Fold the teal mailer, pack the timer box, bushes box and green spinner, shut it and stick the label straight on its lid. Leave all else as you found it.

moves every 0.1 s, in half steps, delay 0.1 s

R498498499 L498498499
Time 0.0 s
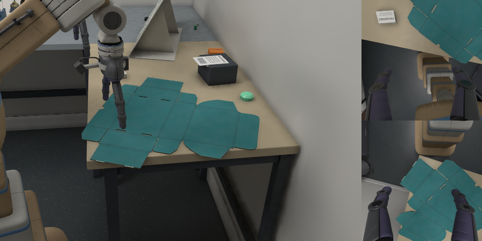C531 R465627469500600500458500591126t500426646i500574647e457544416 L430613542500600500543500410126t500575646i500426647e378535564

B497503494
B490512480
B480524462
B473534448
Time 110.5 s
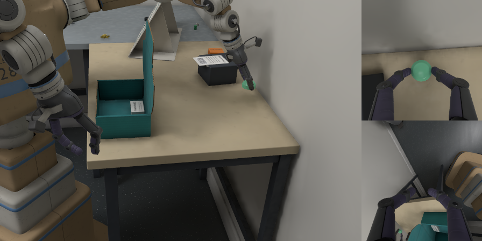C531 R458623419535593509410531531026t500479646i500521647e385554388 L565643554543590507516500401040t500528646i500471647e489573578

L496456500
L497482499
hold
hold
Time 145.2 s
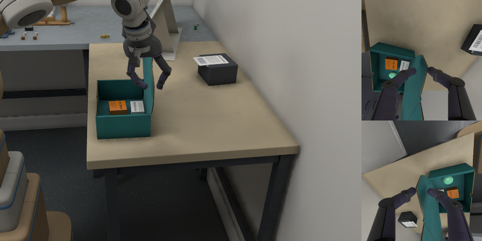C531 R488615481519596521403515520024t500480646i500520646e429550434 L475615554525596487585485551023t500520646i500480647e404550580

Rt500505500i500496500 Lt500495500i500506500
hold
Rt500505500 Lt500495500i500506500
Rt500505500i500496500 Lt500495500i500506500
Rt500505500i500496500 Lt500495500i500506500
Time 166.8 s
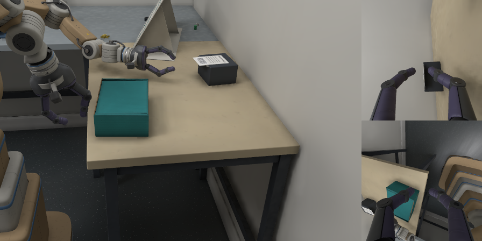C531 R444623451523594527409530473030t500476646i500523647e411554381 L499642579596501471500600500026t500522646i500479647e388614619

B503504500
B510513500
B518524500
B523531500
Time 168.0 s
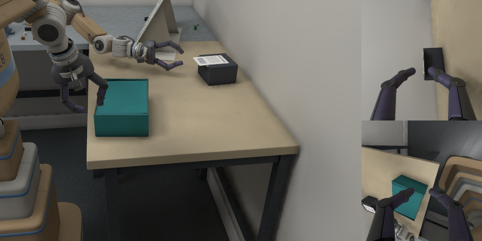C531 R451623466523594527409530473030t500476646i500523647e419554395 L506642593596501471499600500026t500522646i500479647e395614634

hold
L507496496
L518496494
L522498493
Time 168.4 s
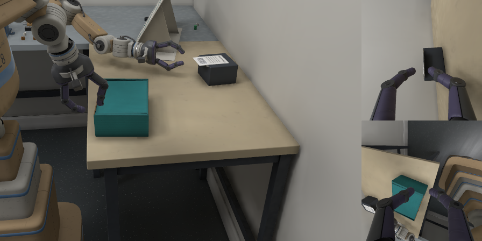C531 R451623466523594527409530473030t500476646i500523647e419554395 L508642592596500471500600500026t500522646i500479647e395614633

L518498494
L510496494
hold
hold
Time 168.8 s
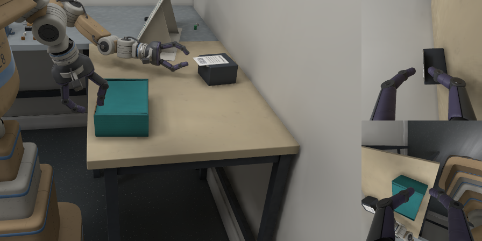C531 R451623466523594527409530473030t500476646i500523647e419554395 L511642591596501471500600500026t500522646i500479647e398615630

hold
hold
L498498501
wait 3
L525496492t500495500i500505500
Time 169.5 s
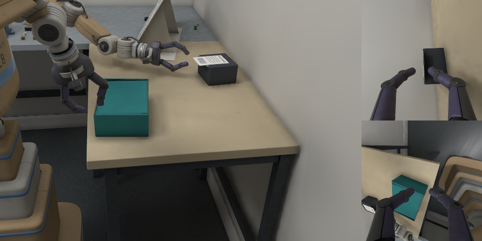C531 R451623466523594527409530473030t500476646i500523647e419554395 L511642591596501471500600500026t500522646i500479647e398615630

L549496485
L554496480t500499499i500503499
L538498487t500493498i500512496
L518496492t500496499i500506498
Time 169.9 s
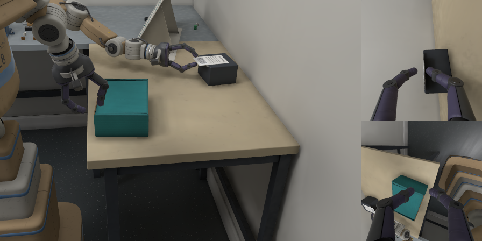C531 R451623465523594527409530473030t500476646i500523647e419554395 L520642589596500470500600500018t500518645i500484646e404616624

L503496497t500491497i500513495
L498496500t500503501i500495502
Lt500504502i500493503
Lt500500502i500498503
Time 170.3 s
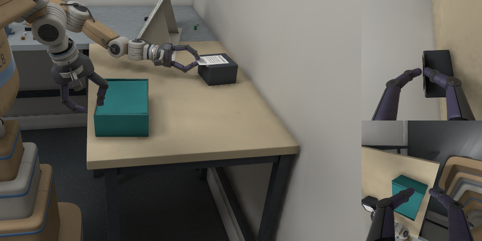C531 R451623465523594527409530473030t500476646i500523647e419554395 L522642588596500471500600500006t500513644i500490644e406617621

Lt500497501i500502501
Lt500496500
Lt500496500i500504500
Lt500495500i500504500
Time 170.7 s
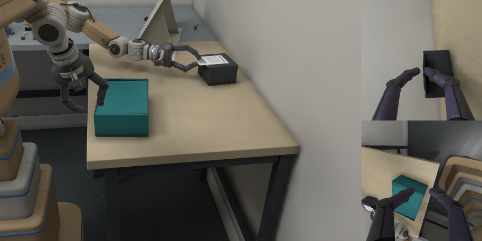C531 R451623465523594527409530473030t500476646i500523647e419554395 L522642588596501471499600500005t500511646i500490646e406617621

Li500504500
L498494500t500496500i500504500
L500478500t500495498i500508497
L502460500t500490494i500517491
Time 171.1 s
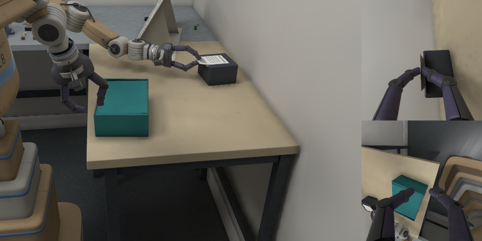C531 R451623465523594527409530473030t500476646i500523647e419554395 L522642588596501471499600500000t500507646i500492647e406616621

L505436503t500485491i500523486e507462514
L509422504i500521488e507454514
L505442503t500485493e506468508
L500478502e506490499
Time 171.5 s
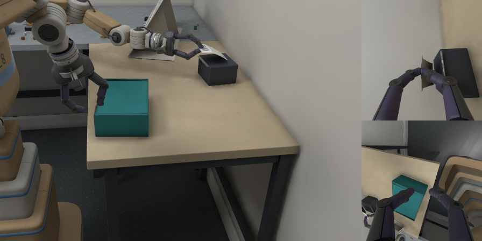C531 R451623465523594527409530473030t500476646i500523647e419554395 L524629589596500471500600500000t500506645i500495645e406609624

L498496500
hold
hold
hold
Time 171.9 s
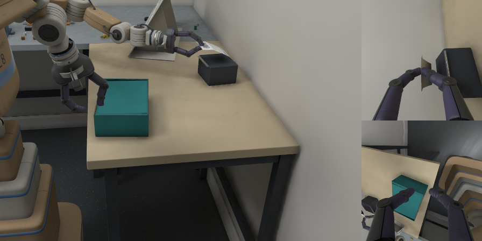C531 R451623465523594527409530473030t500476646i500523647e419554395 L524628589596501471499600500000t500506645i500494646e406608625

R508498525499482494500 L481490483500502500500
R521496550497464489500 L465482465
R530496573494448482500 L451476449498504501500
R533496584495438478500 L441474438497506503500
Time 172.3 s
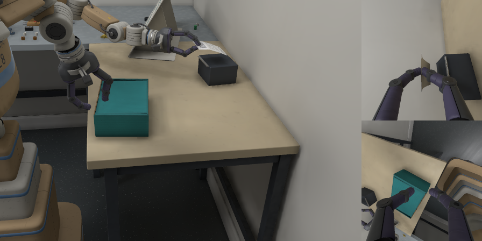C531 R454623470523593529414533461030t500476646i500523647e422553399 L521627585595501470499600500000t500506645i500494646e405607627

R536496591495434478500 L436472433497508503500
R538496591495434478500e538494571 L436474433499508504500e492482515
R538496591495434476500e532494572 L438484432499508504500e496486507
R538496589495434476500 L438490432497508503500e500500500
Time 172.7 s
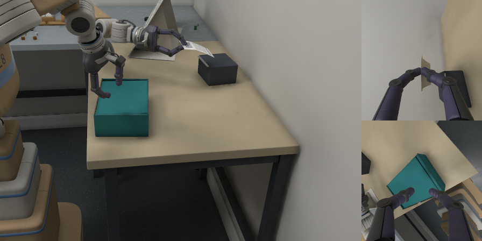C531 R462623492521591536451541423030t500476646i500523647e430551413 L507621570594503465496600499000t500506645i500494646e401604632

R538496589495434476500 L436496431497508503500e500504498
R538496589495434476500 L435498429497508503500
R535496578497442479500 L433500428499508504500
R527496560498454483500 L435500429497506503500
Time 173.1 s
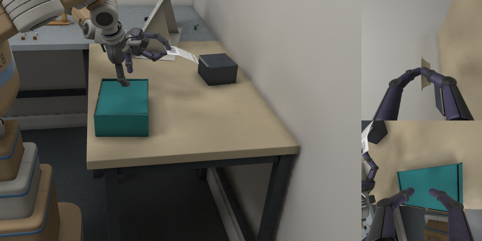C531 R471622511517590541498542409030t500476646i500523647e436551429 L494621555592505460493600497000t500506645i500494646e401604632

R514496534498472489500 L435498429497506503500
L437498429499508504500e518516476
L437500429499508504500e519518472
L437502429497506503500e521528464
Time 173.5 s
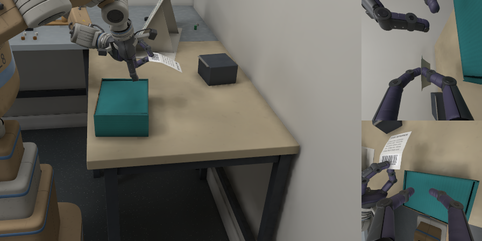C531 R473622517515589543516540410030t500476646i500523647e437551437 L481622541589508456490599496000t500506645i500494646e403608628

L440506434497506503500e518538459
L445510439499506504500
L446510442497506503500
L446510442497506503500
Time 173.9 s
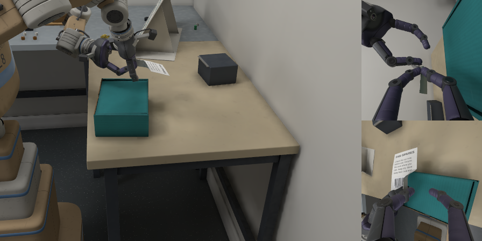C531 R473622517515589543516540410028t500479645i500523647e437551437 L469623528587510452486599495000t500506646i500493646e407615620

L443510437500506502500i500523488
Rt500495502 L445510439500506502500i500521489e500560430
Rt500495502 L454508450498504501500e496548439
Rt500498501 L464506461498504501500t500485492
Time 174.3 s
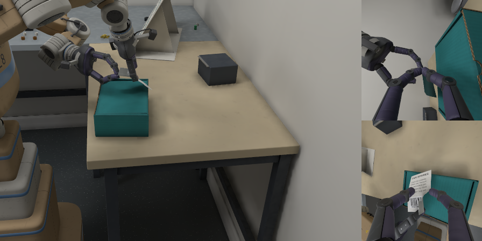C531 R473622517515589543516541410029t500477646i500523647e437551437 L459626517585511449484599495000t500506646i500495645e407628607

Rt500500499 L477502476
Rt500501499 Li500518491
Ri500501500 Li500519489
Ri500501500
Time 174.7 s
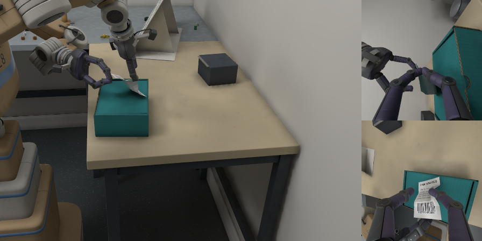C531 R473622517515589543516541410030t500476646i500522647e437551437 L455627511584511447483598494000t500506646i500497645e406634600

Li500520489
hold
hold
hold
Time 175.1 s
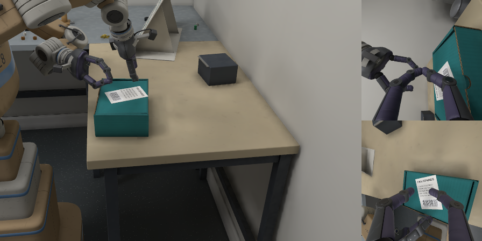C531 R473622517515589543516541410031t500476646i500523647e437551437 L455627512584511447483598494000t500507646i500496645e406634600

Rt500492500i500509500 L499496520t500487493i500516491
R498498501500502500500t500480500i500521500 L506494543t500494497i500507497
R501498506503514505500t500474500i500526500 L511494564t500499499i500501500
R503498511503528511500t500481500 L516494578i500500499e492424603
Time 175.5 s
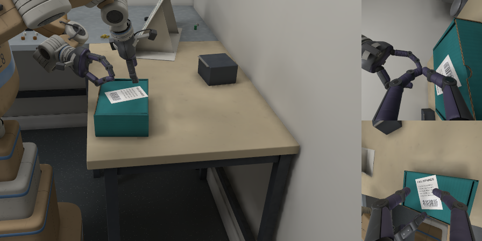C531 R473622517516589543514541410056t500463646i500536647e437551437 L456627517584511447483598494000t500508646i500496645e406631606

R508500516506542518500 L515492582t500498498i500500499e483414603
R509500521507552520500 L517492582
R511500521507558520500 L517492582
R510500519507558520500 L517494582i500502500
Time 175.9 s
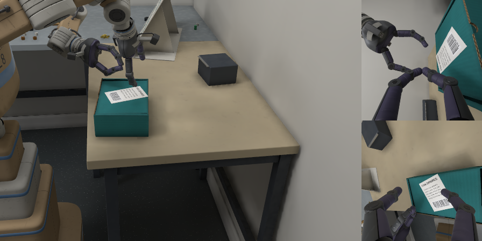C531 R476623521518589542480545413085t500449646i500550647e438553441 L461626535584511447483598494000t500508645i500494645e402616626

R510498519507558520500 L517494582
R510500519507558522500 L518494578t500499501i500499502e448442553
R511500521509558523500 L516494570i500500502
R512500519509558521500 L512494552t500498500i500500501
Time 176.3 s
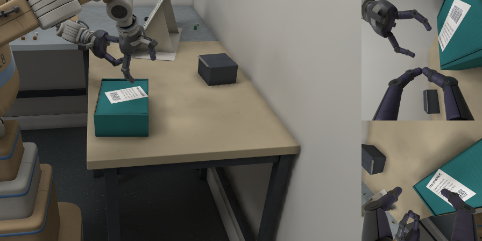C531 R479623525520590538439542433085t500449646i500550647e439555448 L465625552584511447483598494000t500508646i500493646e390603640

R512500519507558520500 L506496526t500495497i500507496
R512500517507558520500 L501496506t500489494i500517491
R512500519509558523500 Lt500489494i500517491
R510500519509556521500 Lt500496498i500506497
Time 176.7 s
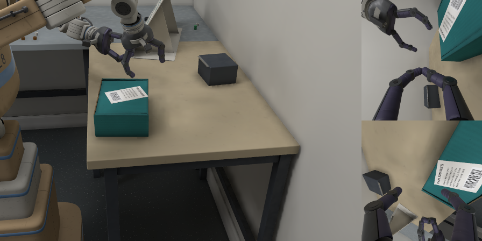C531 R482624530521591534412533467085t500449646i500550647e439558457 L466625558584511447483598494000t500507645i500495646e385600644

R508500516506550518500 Lt500500499i500502499
R508502510505538514500
R503514505502520507500 Lt500499499i500502499
R499528498501508502500
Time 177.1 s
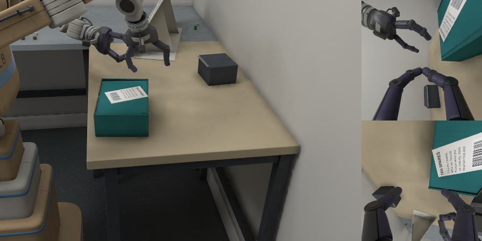C531 R484624533520593532402522498085t500449646i500550647e438561466 L466625558584511447483598494000t500508645i500495646e385600644

R497536497
R497534497
R499528498
R499522498
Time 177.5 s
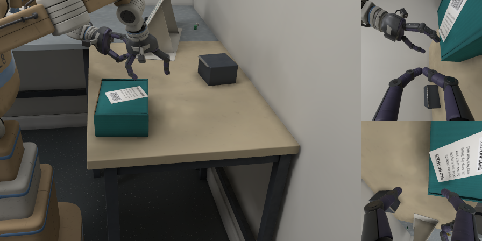C531 R484632533520593532402522500085t500449646i500550647e440565465 L466625558584511447483598494000t500508645i500494646e385600644

R497516497
R497510497
hold
hold
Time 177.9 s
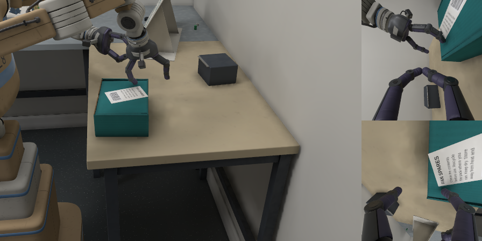C531 R484635533520593532402522500085t500449646i500550647e441567465 L466625558584511447483598494000t500508645i500494646e385600644

R497498497 Lt500498499i500503499
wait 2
Lt500497500
R497496495
L499496496
R497498495 Lt500498499
R497498495 L499498496
